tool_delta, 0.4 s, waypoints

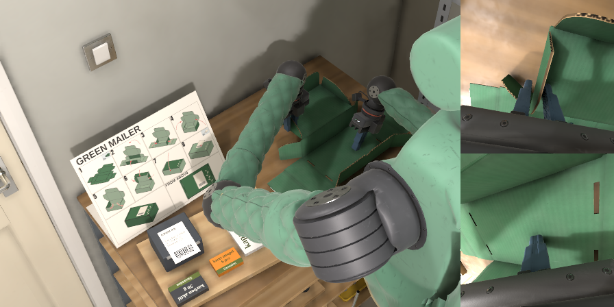R 304 1500 1315, -32 91 -26, 72 41 56, 0. L 95 1419 1345, 0 100 0, 78 0 62, 19. Base. Camera 1515, -5 75 66, 100 7 0

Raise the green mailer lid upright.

R500503511499500499501 L491488442500500500507 B500500500
